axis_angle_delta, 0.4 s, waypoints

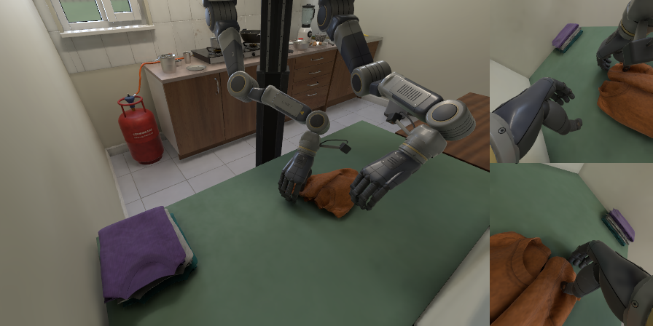R 548 95 818, 0 0 -100, 85 -52 0, 45, tips 15 17 125, 21 76 126, 4 77 125, -12 76 122, -27 79 110. L 650 248 927, 1 -3 -100, -38 93 -3, 45, tips 15 -17 124, 21 -77 126, 4 -77 125, -13 -77 122, -28 -79 109. Base. Camera 1085 -16 1354, -79 -9 -61, -10 99 -2

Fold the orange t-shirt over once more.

right position: -0.3 0.1 -0.3; rotation: -0.89 -0.45 -0.08 0.2; gripper: 3.0; thumb: 0.0 0.8 -0.1; index: 0.0 -0.6 -0.1; middle: 0.0 -0.5 -0.1; ring: 0.0 -0.6 0.0; little: 0.0 -0.7 0.0
left position: 0.0 0.0 0.0; gripper: 4.5; thumb: 0.0 0.0 0.0; index: 0.0 0.1 0.0; middle: 0.0 0.1 0.0; ring: 0.0 0.1 0.0; little: 0.0 0.0 0.0
base: 0.0 0.0 0.0
